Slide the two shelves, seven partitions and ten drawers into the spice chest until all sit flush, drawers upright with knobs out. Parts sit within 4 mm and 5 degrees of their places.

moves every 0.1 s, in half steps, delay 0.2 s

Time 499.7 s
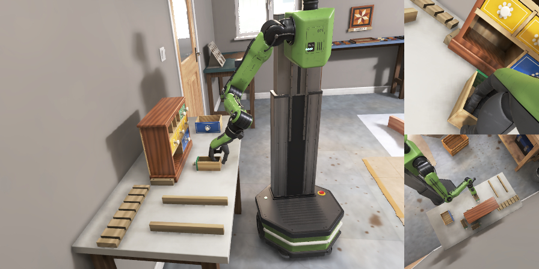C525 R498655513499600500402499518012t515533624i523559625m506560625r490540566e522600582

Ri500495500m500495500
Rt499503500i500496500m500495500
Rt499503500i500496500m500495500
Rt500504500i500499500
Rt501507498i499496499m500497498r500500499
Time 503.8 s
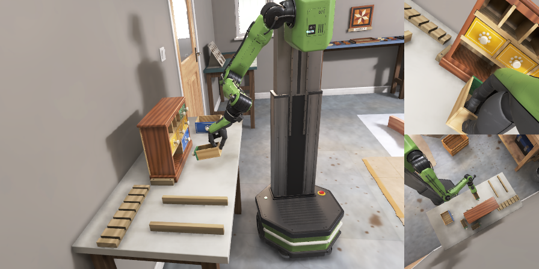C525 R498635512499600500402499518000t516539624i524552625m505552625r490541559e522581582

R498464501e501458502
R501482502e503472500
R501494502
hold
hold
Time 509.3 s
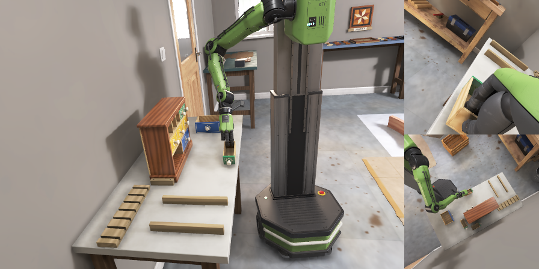C525 R513648538500600499487499401000t516539624i524552625m505552625r490541559e507547615

R502530499e492530496
hold
R498504501
hold
hold
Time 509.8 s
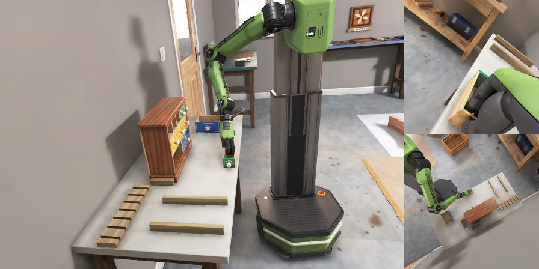C525 R513655537500600499487499401000t516538624i524551625m505551624r490541559e507557614

Rt503521492
Rt501510497i499495498m500496498
Rt500499500i500501500m500501500
Rt500499500i500502500m500502500
Rt500498500i500503500m500503500
Rt500497500i500504500m500504500
Rt500493499i500509500m500509500r500500502
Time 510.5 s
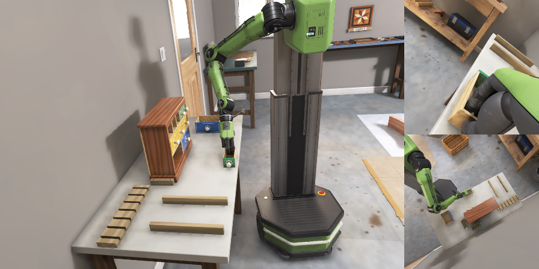C525 R513656537500600499487499401002t516536624i524553625m505552624r490541559e507557614

Rt500494500i500509500m500509501r500499505
Rt499497500m501507501r500499506
hold
Rr500500503
hold
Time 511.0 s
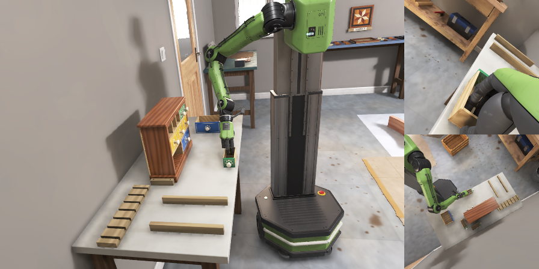C525 R513656537500600499487499401018t516529624i524563625m505562625r490540563e507557614

hold
R500498500
R500488500e500488500
R500472500e501472502
R501458502e500458500
R501452502e496450498
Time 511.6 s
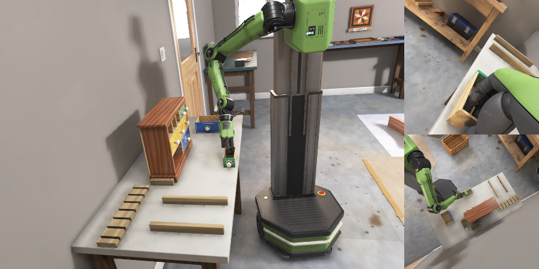C525 R512654537500600499487499401019t515530624i524564625m506563625r490540566e507556614

R501452502e496452498
R500462500e504462502
R500476500e505478503
hold
hold
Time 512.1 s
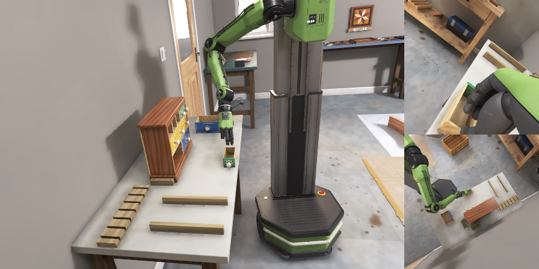C525 R512642537500600499487499401019t515530624i524564625m506563625r490540566e507544614

hold
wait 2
Rt500499500i499502501m500501500
Rt500490502i500513503m500507502r500499505
Rt500475502i499525503m500520503r499502527
Rt500466500i498536499m499534501r498528551
